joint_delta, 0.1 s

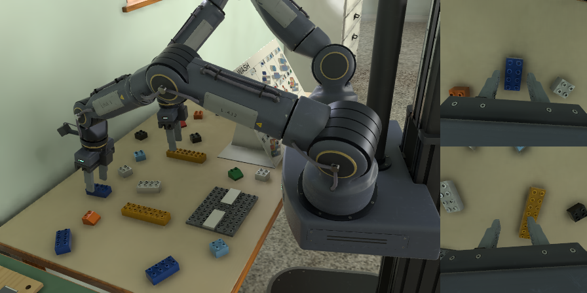R joints -2 47 10 94 -37 49 36, 502 -138 80, 0 0 -100, 0 -100 0, 48. L joints -16 77 -5 44 -19 54 14, 686 27 40, 20 -3 -98, -18 -98 0, 48. Torso joints 475. Base. Camera 141 846 639, 20 -85 -49, -98 -18 -7

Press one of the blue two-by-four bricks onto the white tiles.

L506514501494501495497500 B500500500
